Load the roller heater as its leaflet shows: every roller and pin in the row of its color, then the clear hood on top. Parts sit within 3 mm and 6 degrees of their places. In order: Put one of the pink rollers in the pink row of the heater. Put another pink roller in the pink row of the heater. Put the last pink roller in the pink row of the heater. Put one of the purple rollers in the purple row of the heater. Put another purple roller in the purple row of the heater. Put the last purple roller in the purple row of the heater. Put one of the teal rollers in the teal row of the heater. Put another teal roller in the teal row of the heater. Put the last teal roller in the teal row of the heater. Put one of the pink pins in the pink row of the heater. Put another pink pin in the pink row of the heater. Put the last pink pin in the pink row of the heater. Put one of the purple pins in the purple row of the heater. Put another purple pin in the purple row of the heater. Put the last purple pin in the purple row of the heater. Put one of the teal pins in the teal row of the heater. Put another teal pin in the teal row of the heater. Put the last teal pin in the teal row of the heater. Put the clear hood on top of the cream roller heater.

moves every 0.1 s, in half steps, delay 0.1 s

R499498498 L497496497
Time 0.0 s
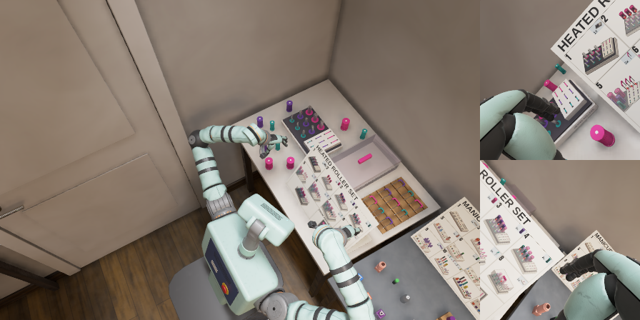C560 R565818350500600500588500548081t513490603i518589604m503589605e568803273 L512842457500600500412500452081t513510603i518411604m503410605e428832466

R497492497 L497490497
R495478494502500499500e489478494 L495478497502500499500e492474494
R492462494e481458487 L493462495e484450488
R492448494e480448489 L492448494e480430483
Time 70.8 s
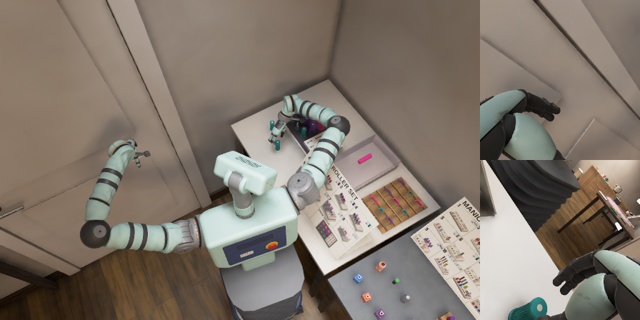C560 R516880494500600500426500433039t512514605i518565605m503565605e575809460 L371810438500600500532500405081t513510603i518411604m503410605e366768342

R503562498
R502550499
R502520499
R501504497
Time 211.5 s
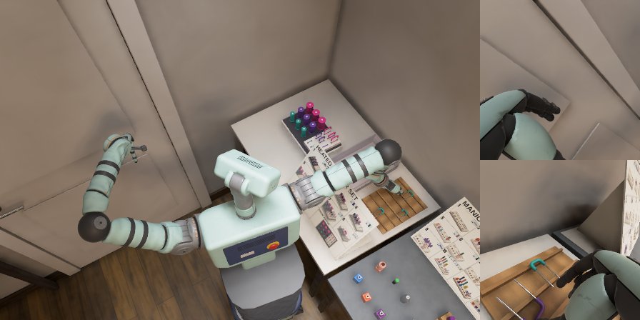C560 R644892429531592526568497427029t513511604i513568605m506537562e606784414 L372800438500600500532500405081t513510603i518411604m503410605e373751342

R503516512503518493500
R503520508503516493500
R501518502
R499514498
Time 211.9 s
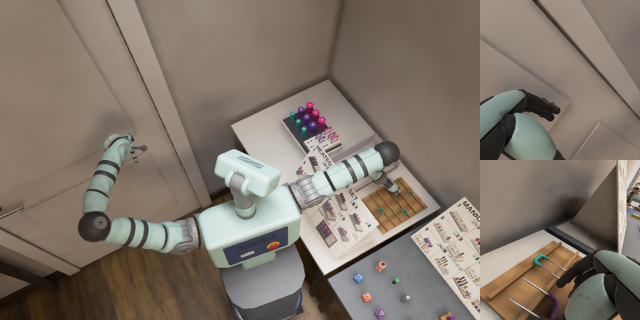C560 R645897431537590524560496420029t513511604i513568605m506537562e607790417 L372800438500600500532500405081t513510603i518411604m503410605e373751342

R501510497
R501506497t500503500i500497500
R499502498t500505500i500495500
hold
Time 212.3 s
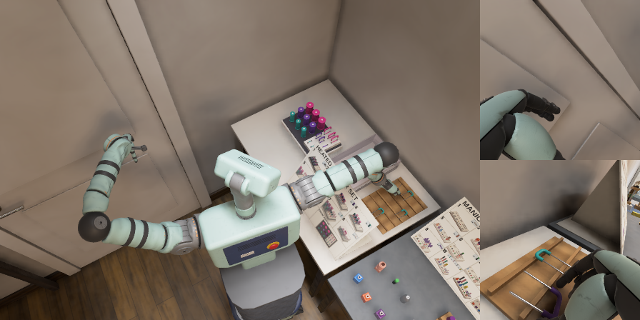C560 R645899431537590524560496420026t513513604i513565605m506537562e607792417 L372800438500600500532500405081t513510603i518411604m503410605e373751342

Rt499504500i500495500
R501498497t499504500i500496500
Ri500496500
Ri500498500
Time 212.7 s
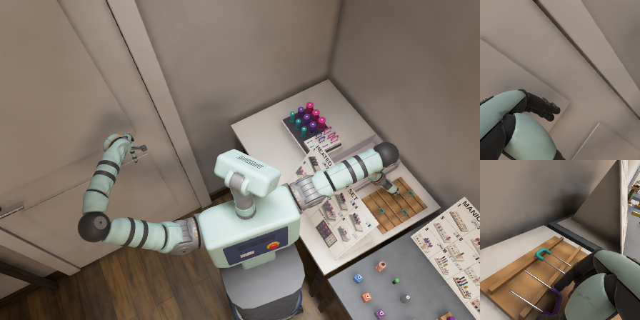C560 R645899431537590524560497420021t513515604i513561605m506537562e607792417 L372800438500600500532500405081t513510603i518411604m503410605e373751342

Ri500497500
Rm500500498
Rt500504500i501496500m500500497
hold
Rt499505499m500500497
Ri500496499
R501496497500502500500
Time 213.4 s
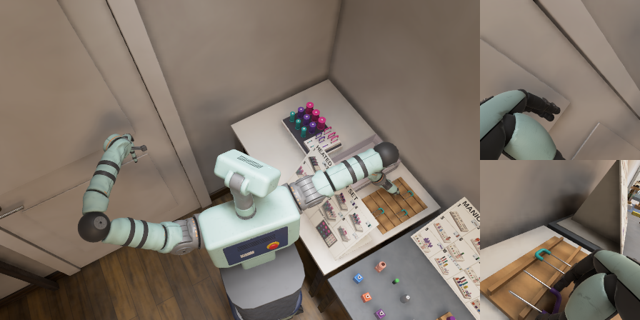C560 R645899431537590524560497420020t513516604i513560606m506537558e607792417 L372800438500600500532500405081t513510603i518411604m503410605e373751342

hold
R500494500500500500500
R499492498t501505500i500495499
R499488498
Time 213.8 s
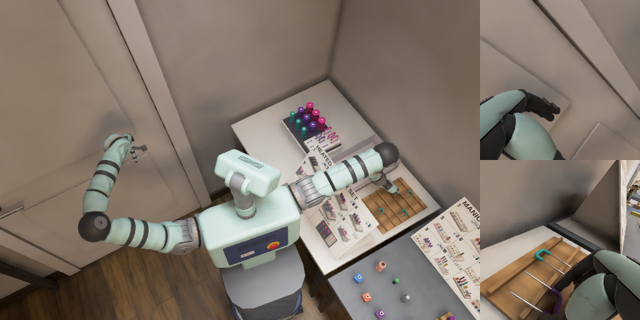C560 R645898431537590523559497419020t512516604i513560605m506537558e607792417 L372800438500600500532500405081t513510603i518411604m503410605e373751342

R499482498
R499478498
R499472498
R499466498
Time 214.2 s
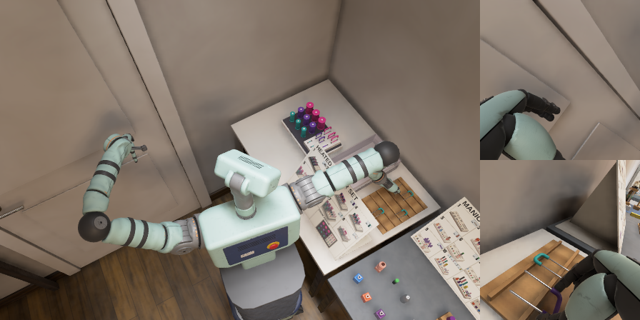C560 R645895431537590524559497419020t513516605i512560605m506537558e607788416 L372800438500600500532500405081t513510603i518411604m503410605e373751342

R501476497
R501490497
hold
hold
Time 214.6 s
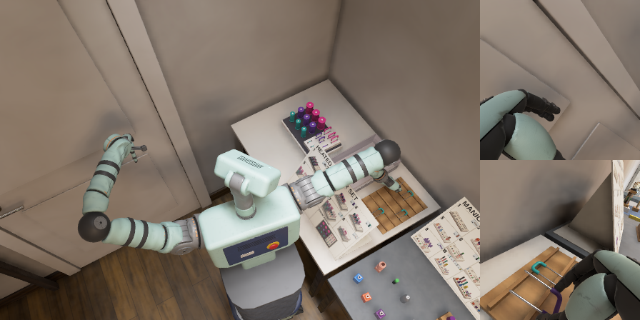C560 R645891431537590524559497419020t513516605i512560605m506537558e607786415 L372800438500600500532500405081t513510603i518411604m503410605e373751342

R498490497510520501500
R495480496520540502500
R492476495522548505500
R491478496521552508500
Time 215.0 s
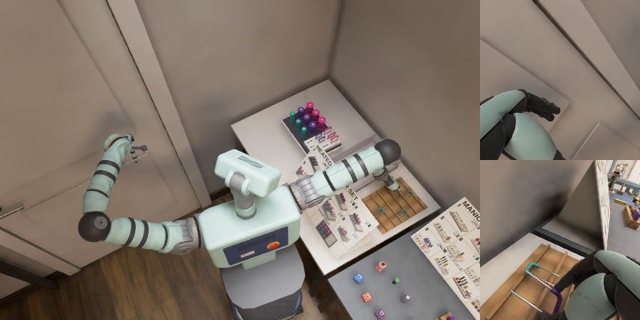C560 R644889430541588524538507408020t513516605i512560605m506537558e606783415 L372800438500600500532500405081t513510603i518411604m503410605e373751342

R488478496520554509500
R487480494519556512500
R487482494520560513500
R484482494520562513500
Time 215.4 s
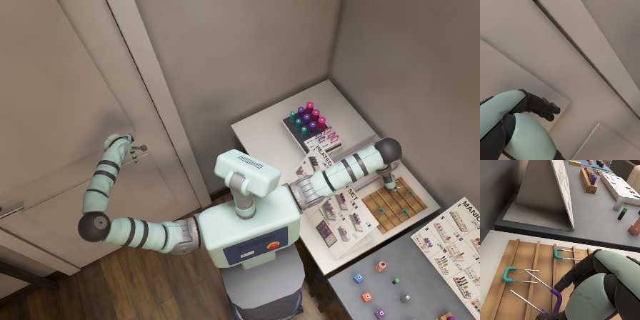C560 R642885430544588519495523403020t513516605i512560605m506537558e605779413 L372800438500600500532500405081t513510603i518411604m503410605e373751342

R481484493522562512500
R480486491520564513500
R480488491520566516500
R482488490518566517500
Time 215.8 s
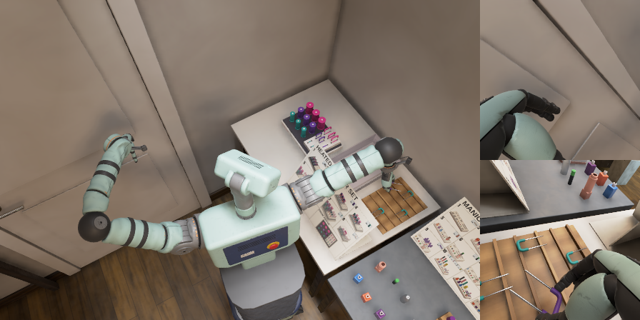C560 R637882428543590511448535422020t513516605i512560605m506537558e604776411 L372800438500600500532500405081t513510603i518411604m503410605e373751342

R482492490513566518500
R480494491512568519500
R479496490510570520500
R479500490508568521500
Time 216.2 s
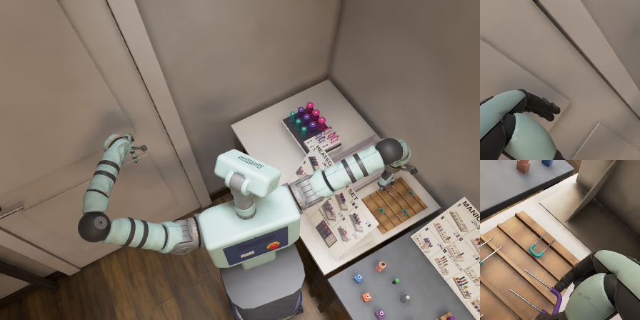C560 R633882426534594499413531462020t513516605i512560605m506537558e605776410 L372800438500600500532500405081t513510603i518411604m503410605e373751342

R480502491507568519500
R482504490505570516500
R482506490504570514500
R482506490504568514500
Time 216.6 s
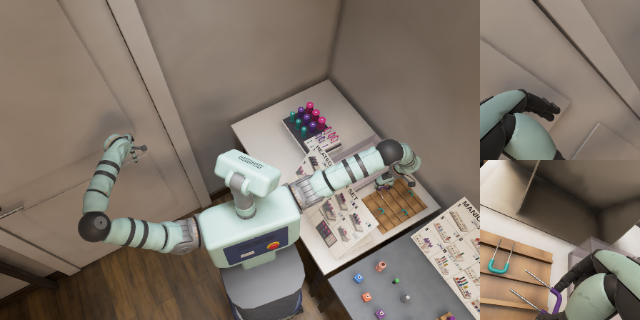C560 R628883424519598489403520514020t513516605i512560605m506537558e606778410 L372800438500600500532500405081t513510603i518411604m503410605e373751342

R485508491505566511500
R485512491505564511500
R485514491505562511500
R489514493504562510500
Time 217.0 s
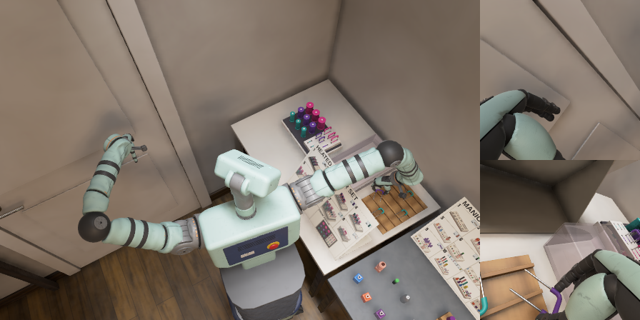C560 R625887423504599486420511559020t513516605i512560605m506537558e606780410 L372800438500600500532500405081t513510603i518411604m503410605e373751342

R491514494504560510500t499505499
R493514493504556510500
R494516494503554508500
R497516495503548505500
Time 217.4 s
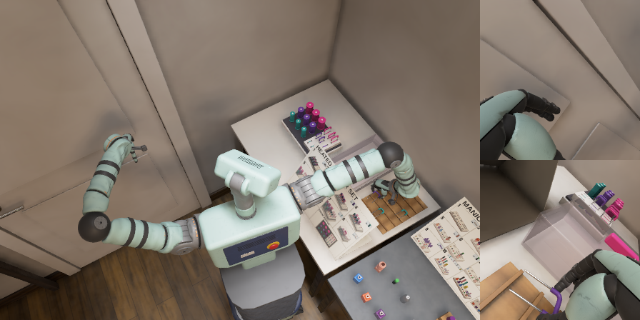C560 R623891422491599489453505588020t512516604i512560605m506537558e607783411 L372800438500600500532500405081t513510603i518411604m503410605e373751342

R498508497502528503500
hold
hold
hold
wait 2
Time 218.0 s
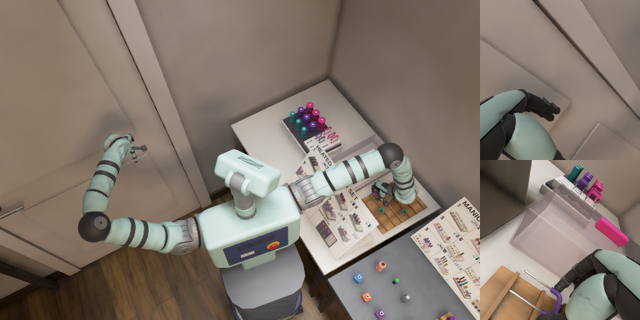C560 R623892422488599491464504593020t512516604i512560605m506537558e607784411 L372800438500600500532500405081t513510603i518411604m503410605e373751342

R497496499
hold
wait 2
R494502494501498502500
R488508489
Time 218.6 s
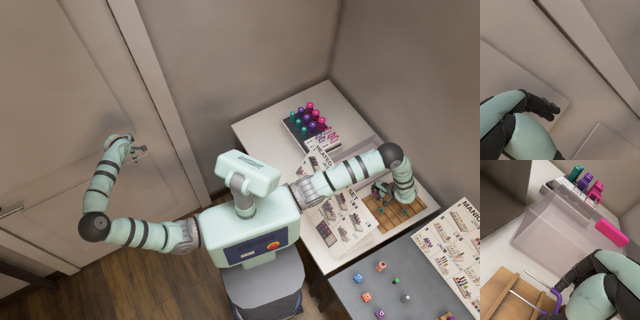C560 R622892422488599491464504593020t512516604i512560605m506537558e608784411 L372800438500600500532500405081t513510603i518411604m503410605e373751342

R485514488
R486514490
R493510493
R498508497
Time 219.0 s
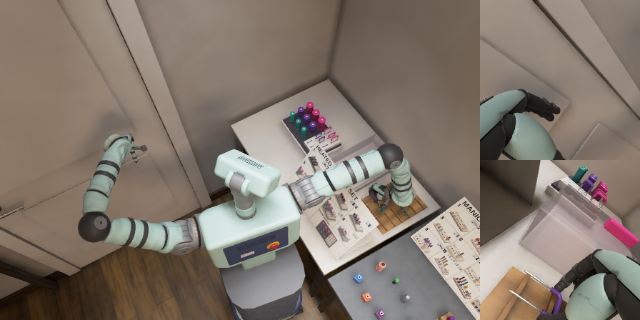C560 R620896420487599491463503593020t512516604i512560605m506537558e608787412 L372800438500600500532500405081t513510603i518411604m503410605e373751342

R499504498498498501500
R499502498t501504500i501497500
R499500498500500500500t500501500i500499500
Rt500499500i500501500
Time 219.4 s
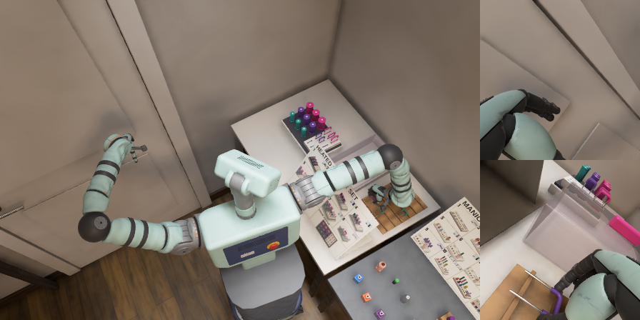C560 R620897420487599491462504593020t512516604i512560605m506537558e608788412 L372800438500600500532500405081t513510603i518411604m503410605e373751342

Rt500498500i500501500
Rt500498500i500502500
Rt500497500i500502500
Rt500495500i500506500m500500501
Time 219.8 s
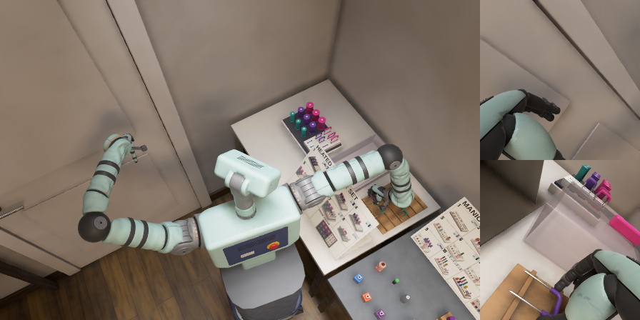C560 R620897420487599491463504593023t512514605i512562605m506537558e608788412 L372800438500600500532500405081t513510603i518411604m503410605e373751342

Rt500497500m500500503
Ri500505500
Rm500500503
R499494498i500501500
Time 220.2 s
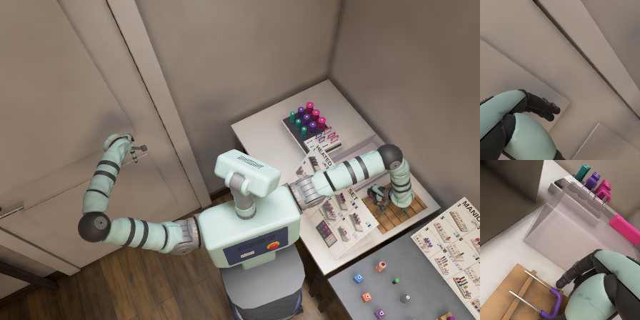C560 R620897420487599491463504593029t512511604i512568605m506537561e608788412 L372800438500600500532500405081t513510603i518411604m503410605e373751342

R499484498
R499476498501500502500m499500501
R501476497501500509500
R501482497500500519500m500500501
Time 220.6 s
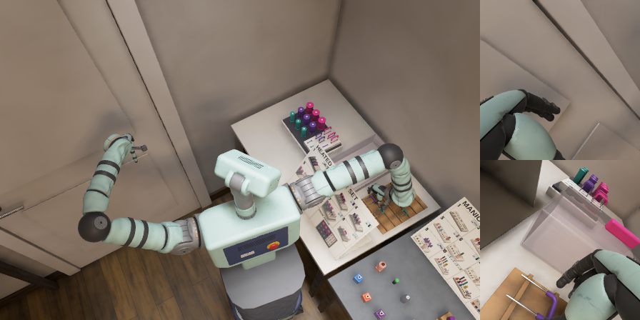C560 R620894420484598491463502593029t512511604i512568605m505537562e608786412 L372800438500600500532500405081t513510603i518411604m503410605e373751342

R502486499501498523500
R504488500501498523500
R507492500498498523500
R508496502496496524500
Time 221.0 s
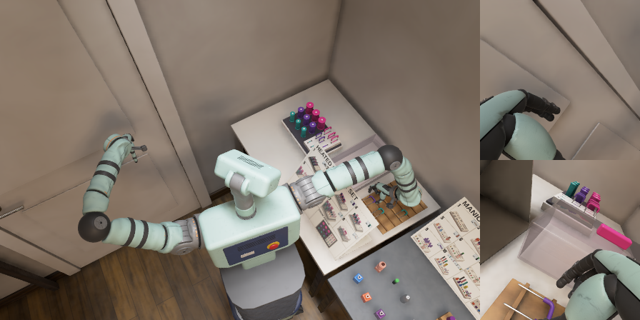C560 R620892420467594490461496592029t512511604i512568605m505537562e609791413 L372800438500600500532500405081t513510603i518411604m503410605e373751342

R507496503496494524500e501544513
R509496504493494523500
R514500508488494529500
R517502508481492533500
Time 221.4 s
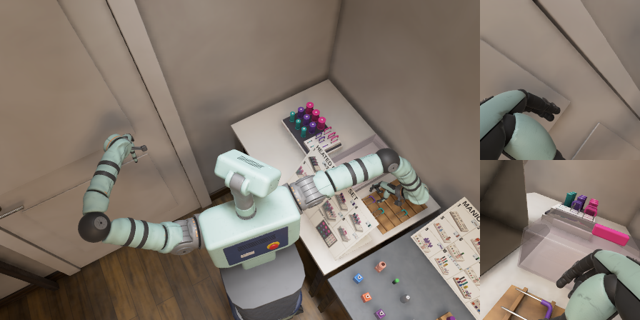C560 R622891421450585482458494591029t512511604i512568605m506537562e609803415 L372800438500600500532500405081t513510603i518411604m503410605e373751342

R514500508480494529500
R509500504483498518500
R503498501491498508500
hold
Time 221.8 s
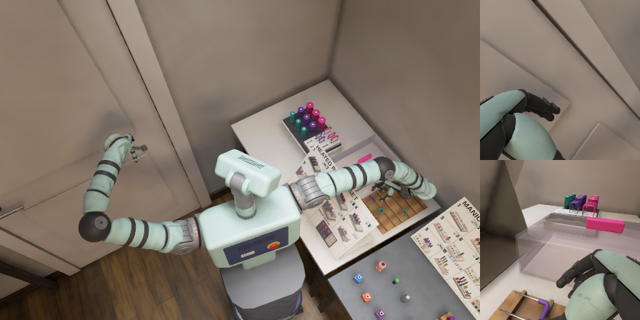C560 R625891422438573471456499590029t512511604i512568605m506537562e609815414 L372800438500600500532500405081t513510603i518411604m503410605e373751342

R499496498500500500500
hold
hold
hold
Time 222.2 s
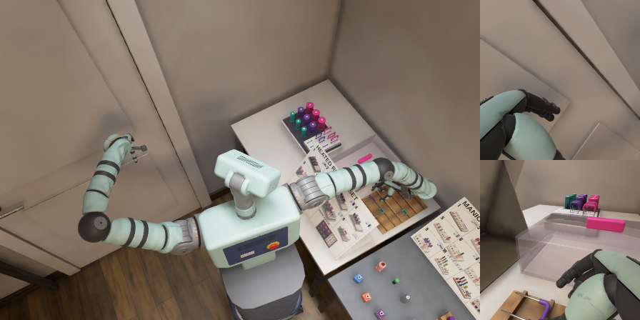C560 R625891422438573470456499590029t512511604i512568605m506537562e609815414 L372800438500600500532500405081t513510603i518411604m503410605e373751342

hold
hold
R501496497
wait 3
R473510487
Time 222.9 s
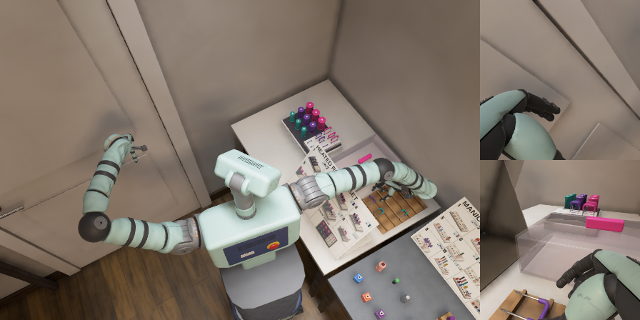C560 R625891422438573470455499590029t512511604i512568605m506537562e609816414 L372800438500600500532500405081t513510603i518411604m503410605e373751342

R452524476
R468524483
R492522495
R506514501
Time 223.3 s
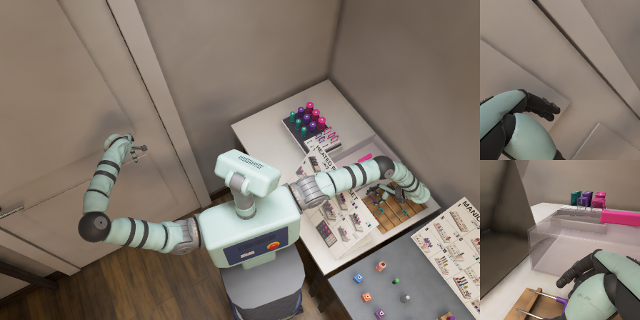C560 R619896419438573471456499590029t512511604i512568605m506537562e609816415 L372800438500600500532500405081t513510603i518411604m503410605e373751342

R508506502
hold
R500496500
hold
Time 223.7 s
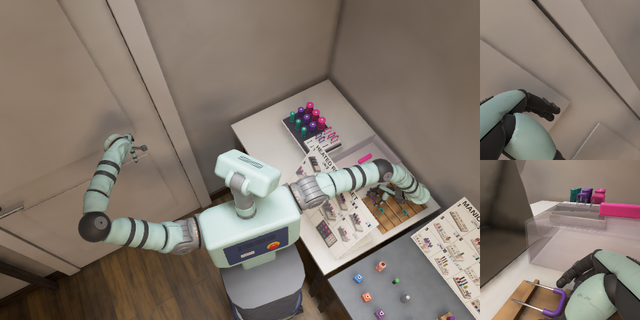C560 R620898419438573470455499590029t512511604i512568605m506537562e609818414 L372800438500600500532500405081t513510603i518411604m503410605e373751342

Rt500503500i500497500
Rt500505500i500495500
Ri500495500
Rt500505500i500494500
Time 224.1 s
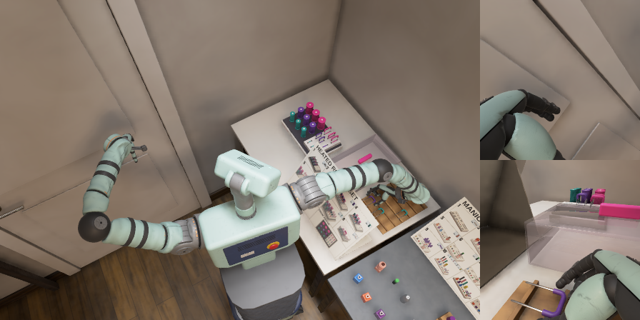C560 R620898420438573470455499590025t512514605i512565605m506537562e609818414 L372800438500600500532500405081t513510603i518411604m503410605e373751342

Rt500504500i500494500
Rt500504500i500494500
Rt500501500i500497500
Rt501504499i501496499m500500498
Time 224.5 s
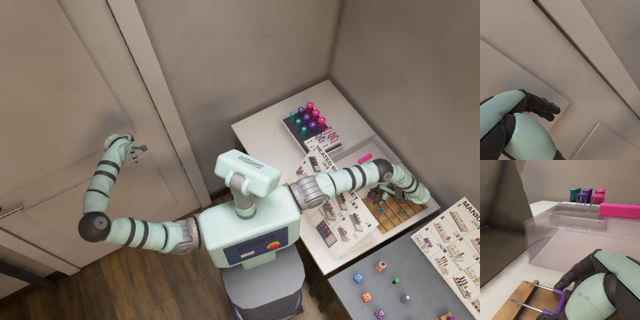C560 R620898420438573471455499590020t512516605i512560606m506537562e609818414 L372800438500600500532500405081t513510603i518411604m503410605e373751342

Rm500500497
Rt501507499i501494499
Rt500506499m500500497
hold
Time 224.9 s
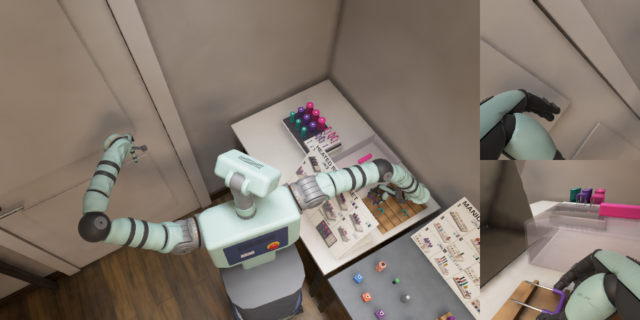C560 R620898420438573471455499590019t513517604i513560606m506537559e609818414 L372800438500600500532500405081t513510603i518411604m503410605e373751342

hold
R499486498
R499472498
R499454498
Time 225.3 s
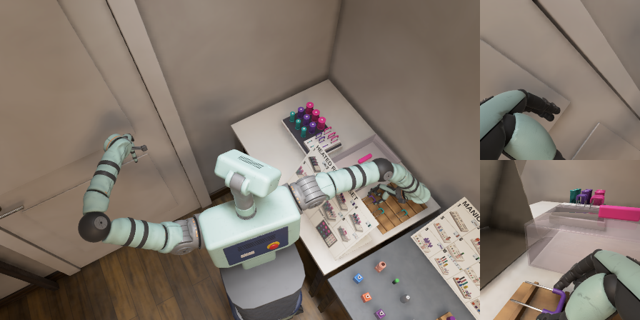C560 R620896420438573471456499590019t513517604i513560606m506537558e609815415 L372800438500600500532500405081t513510603i518411604m503410605e373751342

R498440497502498499500
R498434497506496498500
R499434498509492499500
R499434498511490498500
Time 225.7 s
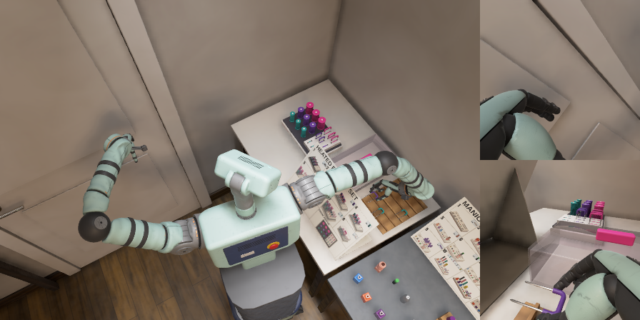C560 R620883419441575472453496588019t513517604i513560606m506537558e609801415 L372800438500600500532500405081t513510603i518411604m503410605e373751342

R498430497514490496500
R498410497526482493500
R494392502537472491500
R480400517542470488500
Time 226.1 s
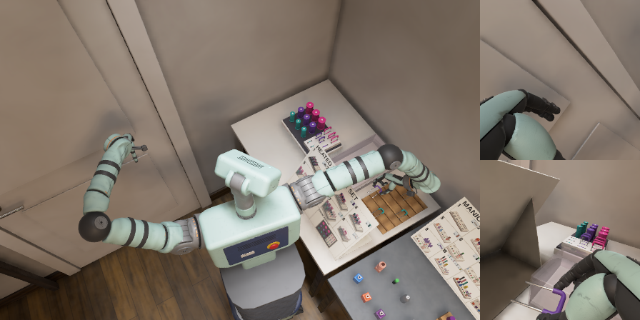C560 R620865420449583479440483579019t513517604i513560606m506537558e607783411 L372800438499600500532500405081t513510603i518411604m503410605e373751342

R464420540545468488500
R446444565545468488500
R436464583543468489500
R433480592543468489500
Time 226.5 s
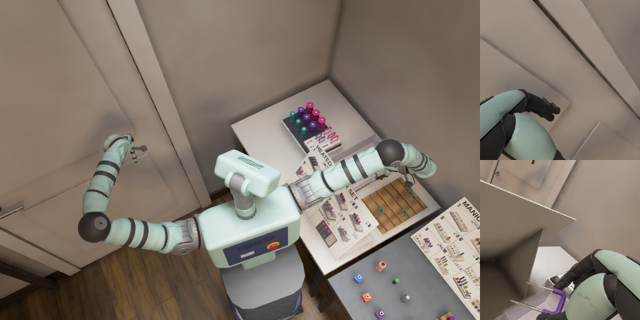C560 R610853433461592497422468554019t513517604i513560606m506537558e602768405 L372800438500600500532500405081t513510603i518411604m503410605e373751342

R431490593545468488500
R431494593546470487500
R429496594546470487500
R428498593545470486500
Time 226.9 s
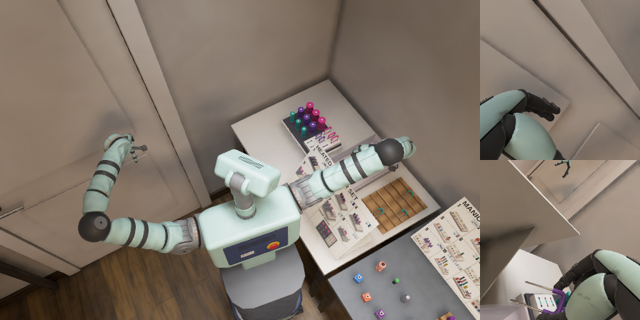C560 R595852455468593520409464521019t513517604i513560606m506537558e602767405 L372800438500600500532500405081t513510603i518411604m503410605e373751342

R430500592544470487500
R431502593545470488500
R433506592546470487500
R441516582545470486500
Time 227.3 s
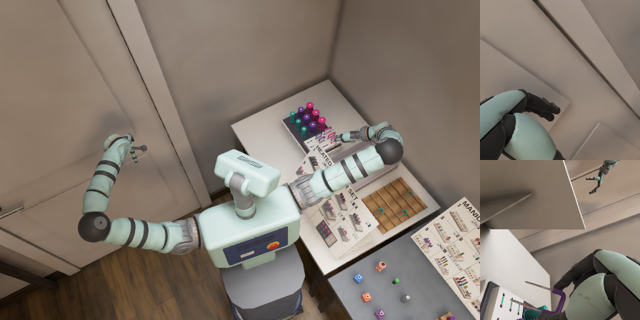C560 R580853476470586542405472488019t513517604i513560606m506537558e604774410 L372800438500600500532500405081t513510603i518411604m503410605e373751342

R448534568545470486500
R470570538546470487500
R490596511545470488500
R498588497536476489500
